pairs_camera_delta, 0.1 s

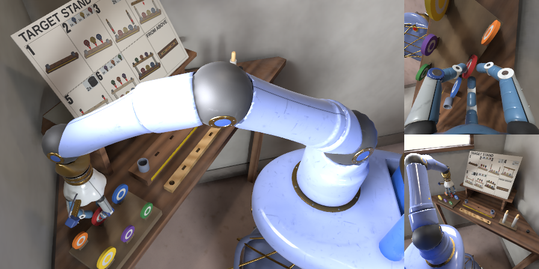R -254 182 831, 2 65 76, -85 -39 36, 23, tips 0 -19 147, 17 10 146, -17 10 146. Base. Camera 1620, -1 -66 -75

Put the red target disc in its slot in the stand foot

position x=+1 y=+9 z=+7 rotation rx=+0.0 ry=-0.1 rz=+0.0 grip=-8 thumb thumb_x=+0 thumb_y=+5 thumb_z=+0 index index_x=-3 index_y=-2 index_z=+0 middle middle_x=+3 middle_y=-2 middle_z=+0 | base forward=+0 left=+0 turn_left=+0.0
